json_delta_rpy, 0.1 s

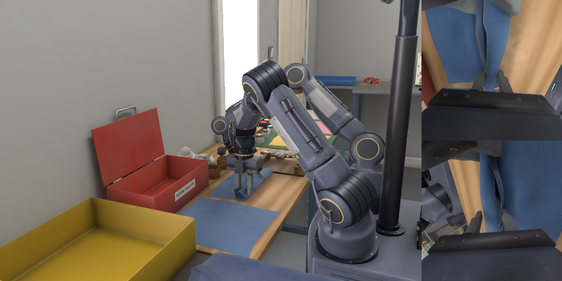R 425 -131 30, -59 0 -81, 81 0 -59, 44. L 419 -16 23, 0 0 -100, -100 0 0, 28. Camera -61 1112 560, 45 -85 -28, -89 -46 -4

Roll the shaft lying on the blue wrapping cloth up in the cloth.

{"right": {"position": {"x": 1.0, "y": -0.4, "z": 1.4}, "grip": 0.44}}
